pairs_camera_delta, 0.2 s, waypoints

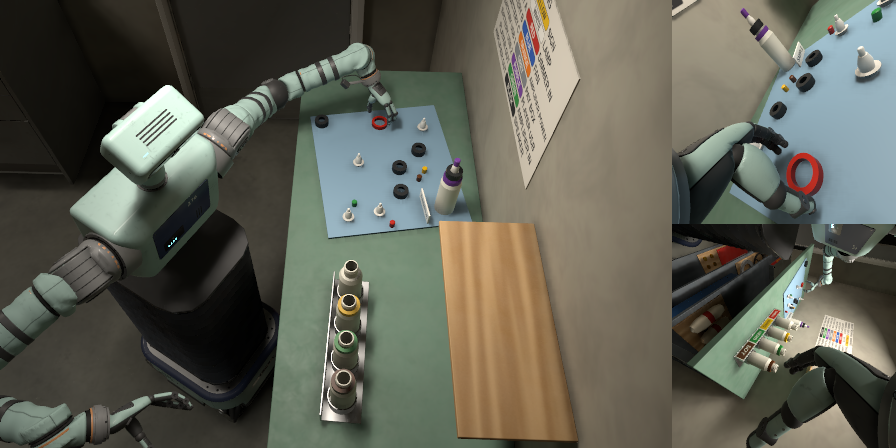R -309 386 1013, 76 60 24, 44 -75 50, 81, tips 13 -10 103, 18 89 104, 3 90 105. L 142 -350 1745, 0 55 83, -80 -50 33, 66, tips 13 0 104, 20 -79 105, 5 -79 105. Base. Camera 1306, 0 -55 -83

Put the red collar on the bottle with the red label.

R: position x=+0 y=+1 z=+0 rotation rx=-0.5 ry=+0.4 rz=-0.3 thumb thumb_x=+0 thumb_y=+0 thumb_z=+0 index index_x=+0 index_y=+0 index_z=+0 middle middle_x=+0 middle_y=+0 middle_z=+0 | L: position x=+1 y=+16 z=+22 grip=+1 thumb thumb_x=+0 thumb_y=+1 thumb_z=+0 index index_x=+0 index_y=+0 index_z=+0 middle middle_x=+0 middle_y=+0 middle_z=+0 | base forward=+0 left=+0 turn_left=-0.1
